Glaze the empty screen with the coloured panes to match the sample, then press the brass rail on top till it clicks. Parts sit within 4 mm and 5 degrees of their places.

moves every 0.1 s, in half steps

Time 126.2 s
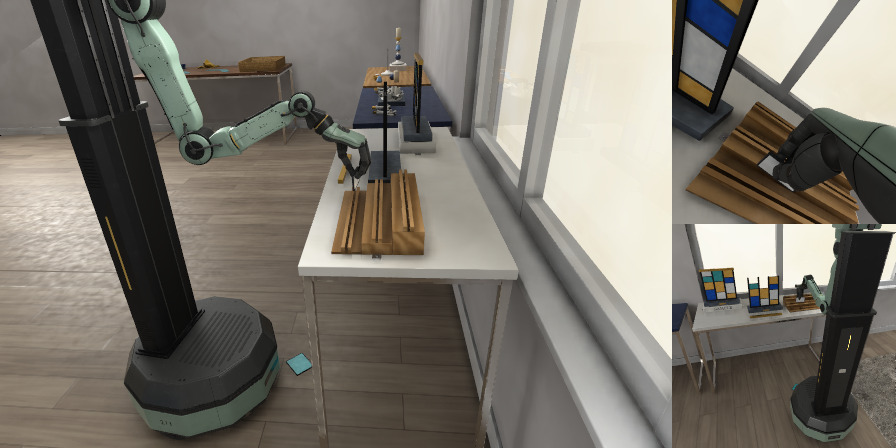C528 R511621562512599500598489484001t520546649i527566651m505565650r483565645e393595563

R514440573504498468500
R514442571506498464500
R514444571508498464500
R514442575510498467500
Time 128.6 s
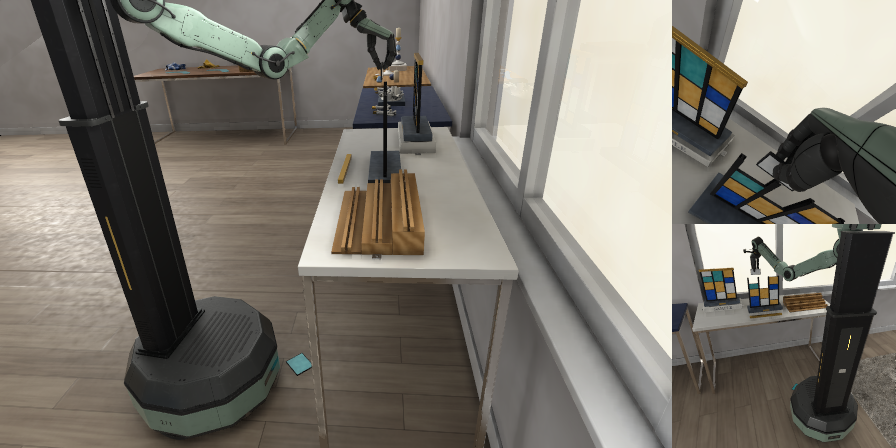C528 R542554660506600500599494489001t520546649i528565650m505566649r484565645e445543614

R530500540498498506500
R519512527
R509518510500500498500
R502516500
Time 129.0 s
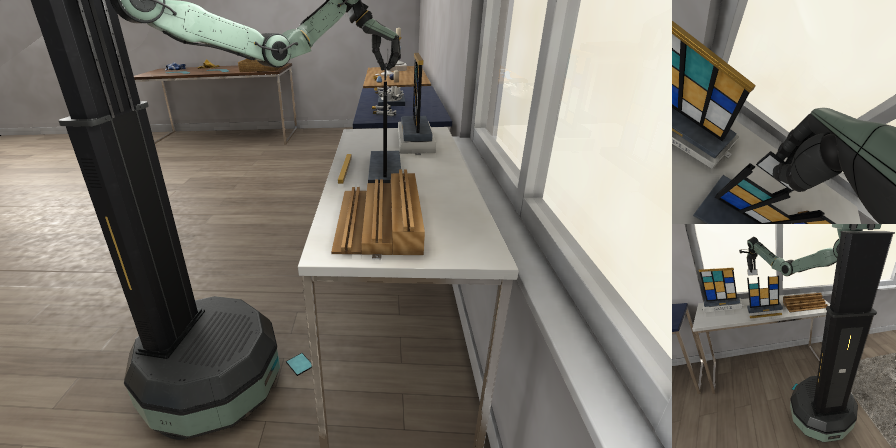C528 R545557664504600499599496490001t520546649i528565650m505566649r484565645e448535617

hold
hold
hold
hold
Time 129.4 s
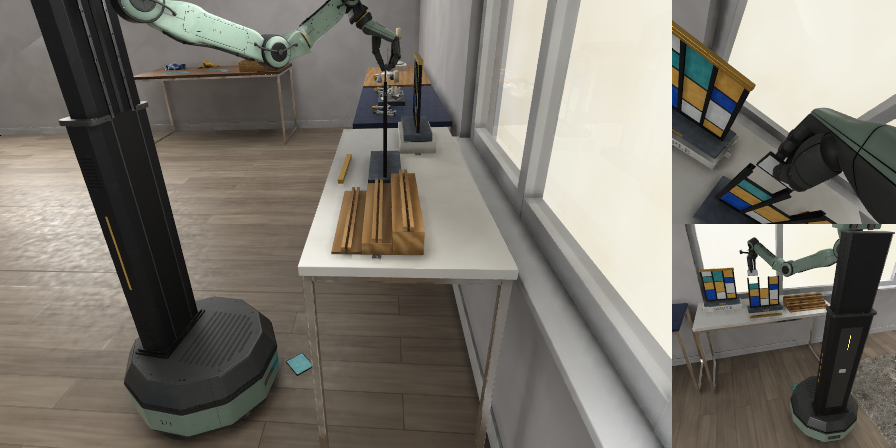C528 R545557664505600499599495490001t520546649i528565650m505566649r484565645e448535617

R500506500500498500500
R498514498500494498500
R498520498
R498520498498496500500
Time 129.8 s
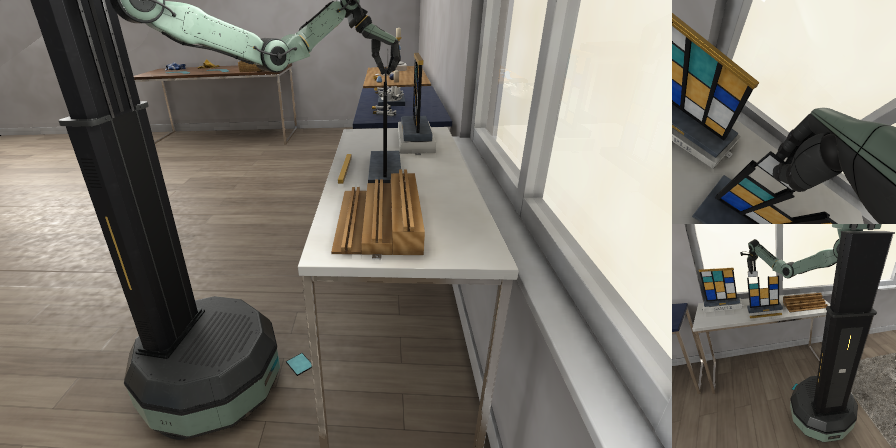C528 R545560664505600499600495492001t520546649i528565650m505566649r484565645e447538616

R498522498t500517494i499487495m500497499r500497499
R500528500500500500500
R500538500
R500548498
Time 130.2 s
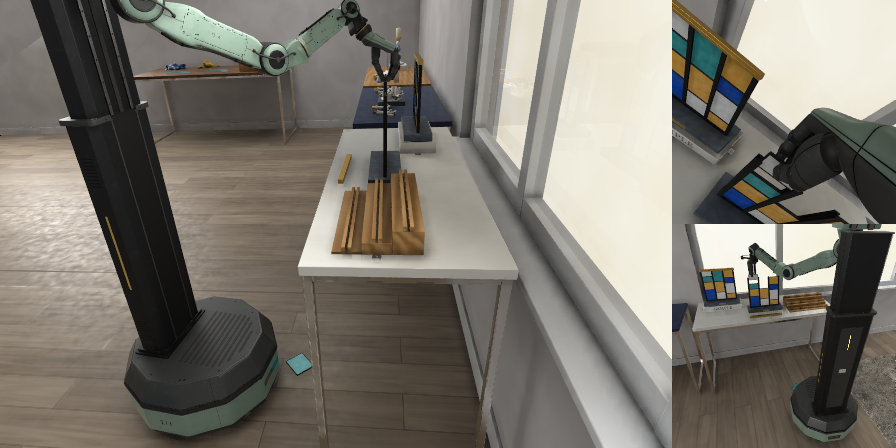C528 R545568664505600499600495493001t520546649i527565650m505566650r484565645e446541616

R500544498
R500532500t500513496i499490497m500498499
R500520500t500505499i500497499m500499500r500499500
R500512498t500500499i500501500m500501500r500501500
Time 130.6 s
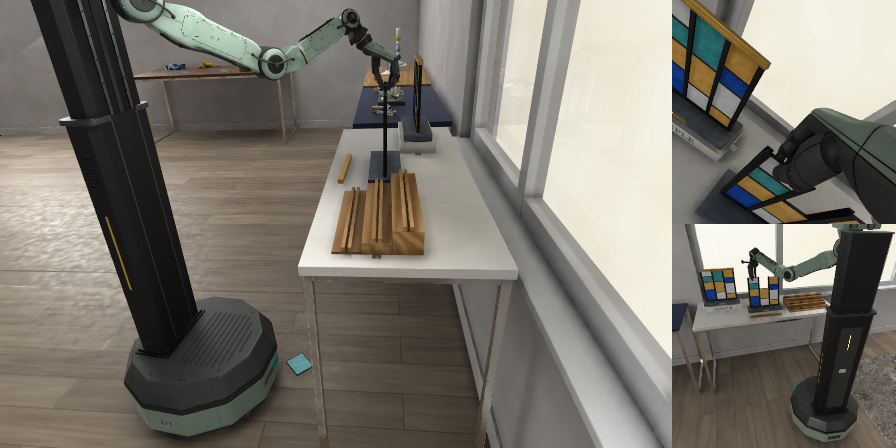C528 R545574664505600499600495493002t520545649i527566650m505566650r484565646e444544615

R500504498t500500499
R500504500i500501500m500501500r500502500
Rt500499500i500501500m500502500
Rt500497500i500503499m500503500r500503500
